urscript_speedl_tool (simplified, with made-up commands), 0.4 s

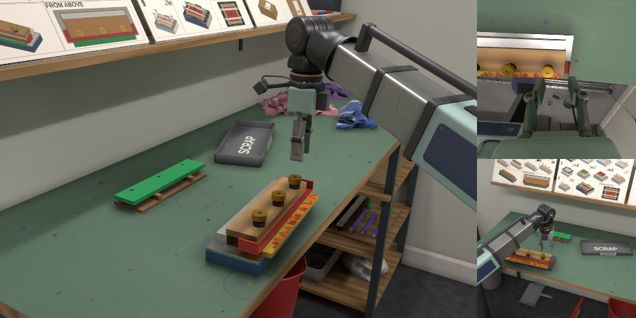R 137 327 907, 0 100 0, 37 0 93, 42. Base. Camera 469, 1 36 93, 100 -3 0

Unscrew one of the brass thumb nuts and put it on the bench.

speedl(in_tool([-0.008, -0.031, 0.021, 0.00, 0.01, 0.59]), a=5)
rq_move(143)
set_base([0.000, 0.000, 0.000])
